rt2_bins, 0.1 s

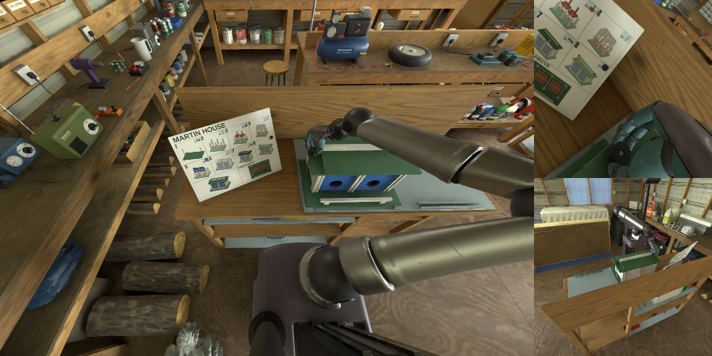R 497 -29 207, -1 0 -100, 90 44 -1, 20, tips 15 28 124, 24 64 125, 5 63 125, -10 41 59, -21 41 54. Base. Head 0 56. Camera 12 152 728, 56 0 -83, 0 -100 0

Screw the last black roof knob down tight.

0 128 128 128 127 128 122 241 128 128 128 128 128 128 128 128 128 128 128 128 128 128 127 128 128 128 128 128
